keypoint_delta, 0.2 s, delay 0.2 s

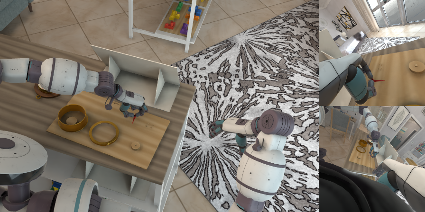R 325 1060 724, -1 100 0, -74 -1 67, 119, tips 21 -14 152, 30 130 154, 6 130 154. L -42 1240 994, 5 100 2, -97 5 -23, 0, tips 24 -44 133, 27 -71 136, 9 -55 81. Base. Camera 2143, 4 76 65, 100 -6 0

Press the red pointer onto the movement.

R500500500t500500500i500500500m500500500 L492491504497500500497500500t500496498i501504498m500500500 B500500500
